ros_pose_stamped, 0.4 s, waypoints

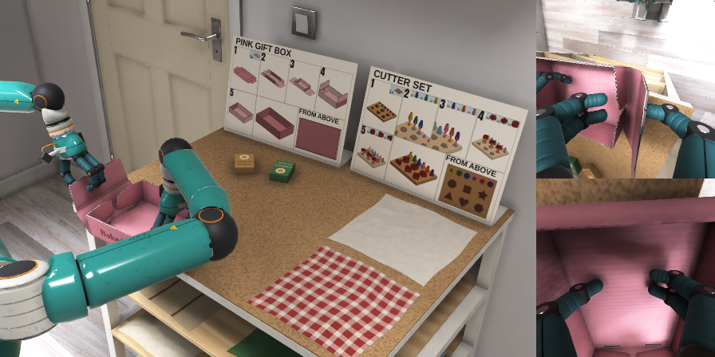R 548 -61 12, -2 9 -100, -99 -12 1, 59, tips 0 -39 137, 12 38 138, -12 38 139. L 464 152 99, 3 -35 -94, -12 93 -35, 42, tips 0 30 129, 12 -30 131, -12 -30 130. Base. Camera -197 -973 897, 65 55 -53, 64 -76 0
right_pose: {position: {x: 0.5477, y: -0.0608, z: 0.0123}, orientation: {x: -0.746, y: 0.664, z: 0.037, w: 0.028}}
right_gripper: {position: 0.0595}
right_thumb: {thumb_x: 0.0000, thumb_y: -0.0386, thumb_z: 0.1372}
right_index: {index_x: 0.0115, index_y: 0.0383, index_z: 0.1383}
right_middle: {middle_x: -0.0115, middle_y: 0.0377, middle_z: 0.1386}
left_pose: {position: {x: 0.4639, y: 0.1524, z: 0.0985}, orientation: {x: -0.063, y: 0.982, z: -0.177, w: 0.006}}
left_gripper: {position: 0.0425}
left_thumb: {thumb_x: 0.0000, thumb_y: 0.0295, thumb_z: 0.1287}
left_index: {index_x: 0.0115, index_y: -0.0298, index_z: 0.1305}
left_middle: {middle_x: -0.0115, middle_y: -0.0303, middle_z: 0.1301}
base: {forward: 0.0000, left: 0.0000, turn_left: 0.000}

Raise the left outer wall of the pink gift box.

right_pose: {position: {x: 0.5477, y: -0.0607, z: 0.0004}, orientation: {x: -0.746, y: 0.664, z: 0.039, w: 0.032}}
right_gripper: {position: 0.0612}
right_thumb: {thumb_x: 0.0000, thumb_y: -0.0405, thumb_z: 0.1382}
right_index: {index_x: 0.0115, index_y: 0.0393, index_z: 0.1422}
right_middle: {middle_x: -0.0115, middle_y: 0.0376, middle_z: 0.1387}
left_pose: {position: {x: 0.4734, y: 0.1349, z: 0.1068}, orientation: {x: -0.063, y: 0.985, z: -0.159, w: 0.006}}
left_gripper: {position: 0.0435}
left_thumb: {thumb_x: 0.0000, thumb_y: 0.0308, thumb_z: 0.1290}
left_index: {index_x: 0.0115, index_y: -0.0296, index_z: 0.1300}
left_middle: {middle_x: -0.0115, middle_y: -0.0304, middle_z: 0.1300}
base: {forward: 0.0001, left: 0.0000, turn_left: 0.000}
